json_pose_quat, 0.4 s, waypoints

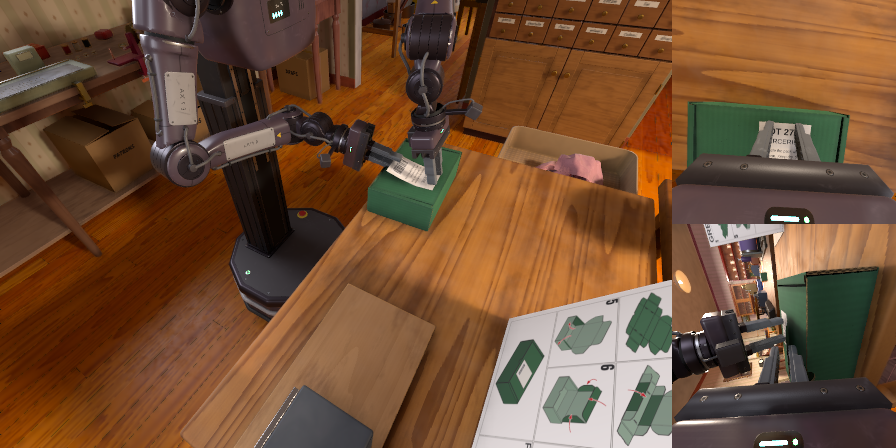R 422 -29 855, 97 12 -21, -21 0 -98, 13. L 518 -26 847, 26 1 -97, 3 -100 0, 30. Base. Camera 655 -658 1324, -38 58 -72, 86 51 -4
{"right": {"position": [0.422, -0.029, 0.855], "rotation": [0.475, -0.576, 0.522, -0.413], "gripper": 0.013}, "left": {"position": [0.518, -0.026, 0.847], "rotation": [0.001, -0.991, -0.014, -0.130], "gripper": 0.030}, "base": [0.000, 0.000, 0.000]}

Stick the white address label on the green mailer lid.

{"right": {"position": [0.407, -0.032, 0.858]}, "left": {"position": [0.518, -0.025, 0.841], "rotation": [0.001, -0.992, -0.014, -0.129]}}
